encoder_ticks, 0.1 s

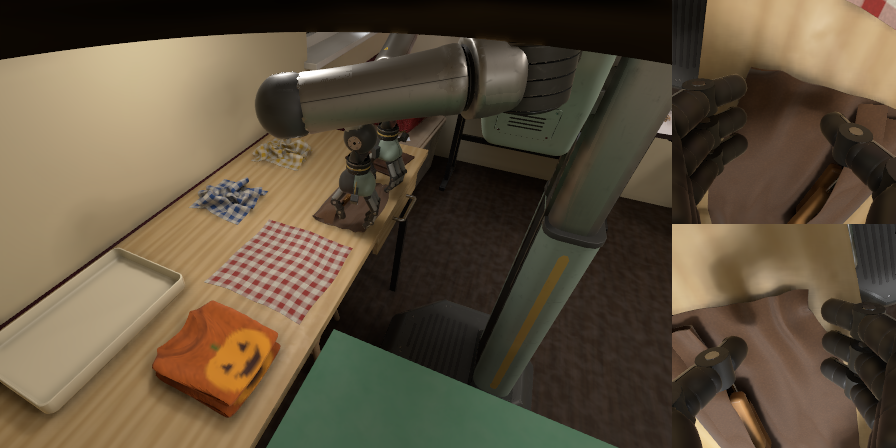R joints 83 25 -112 119 -71 -18 20, 367 -92 821, 1 0 -100, -96 29 -1, 50, tips 0 -34 145, 23 33 146, 0 34 147, -23 33 147. L joints 81 28 -110 119 -72 -19 12, 375 106 820, 1 0 -100, 97 23 1, 50, tips 0 34 145, 23 -33 146, 0 -33 147, -23 -33 147. Torso joints 766. Base. Camera 92 842 1446, 32 -70 -64, -91 -42 1
2989,2327,772,3398,1241,1839,2271,50,0,-34,145,23,33,146,0,34,147,-23,33,147,2971,2368,796,3397,1229,1828,2187,50,0,34,145,23,-33,146,0,-33,147,-23,-33,147,766,0,0,2048

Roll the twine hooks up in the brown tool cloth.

2982,2327,782,3400,1230,1837,2372,50,0,-34,145,23,33,146,0,34,147,-23,33,147,2988,2357,775,3404,1244,1833,2298,50,0,35,145,23,-33,146,0,-33,146,-23,-33,147,765,0,0,2048
